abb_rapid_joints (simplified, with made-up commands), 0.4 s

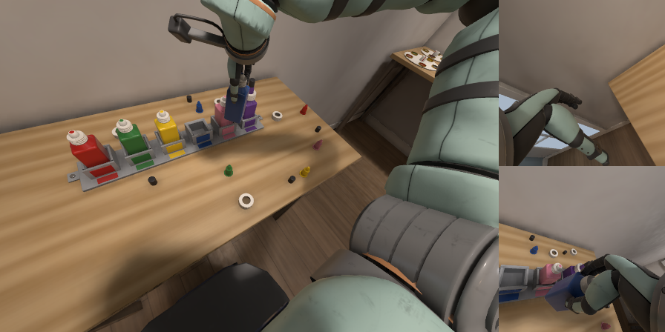R joints 150 78 -114 126 -128 110 -101, 494 -240 183, 0 0 -100, 71 -71 0, 36, tips 13 15 104, 18 63 105, 4 63 106. L joints 117 115 -61 120 131 -112 87, 441 388 284, 0 0 -100, -95 -30 0, 81, tips 13 10 103, 18 -89 104, 3 -90 105. Torso joints 119. Base. Camera 216 -46 407, 38 -41 -83, -53 -83 17
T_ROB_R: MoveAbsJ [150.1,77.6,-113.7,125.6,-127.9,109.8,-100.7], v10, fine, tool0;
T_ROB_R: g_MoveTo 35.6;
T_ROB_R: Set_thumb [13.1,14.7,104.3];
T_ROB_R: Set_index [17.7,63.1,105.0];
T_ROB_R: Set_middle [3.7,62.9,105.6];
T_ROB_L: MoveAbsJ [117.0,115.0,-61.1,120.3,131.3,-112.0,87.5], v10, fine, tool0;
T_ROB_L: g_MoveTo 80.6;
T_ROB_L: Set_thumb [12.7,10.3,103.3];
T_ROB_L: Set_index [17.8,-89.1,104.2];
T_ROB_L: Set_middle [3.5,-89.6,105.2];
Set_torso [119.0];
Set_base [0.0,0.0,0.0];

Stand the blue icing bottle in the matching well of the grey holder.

T_ROB_R: MoveAbsJ [147.9,77.0,-109.7,122.5,-125.6,99.1,-111.4], v100, fine, tool0;
T_ROB_R: g_MoveTo 21.2;
T_ROB_R: Set_thumb [14.0,35.4,99.3];
T_ROB_R: Set_index [17.4,51.3,102.4];
T_ROB_R: Set_middle [3.8,53.3,103.2];
T_ROB_L: MoveAbsJ [117.0,115.1,-61.1,120.3,131.3,-112.0,87.4], v10, fine, tool0;
Set_base [0.0,-0.1,0.0];
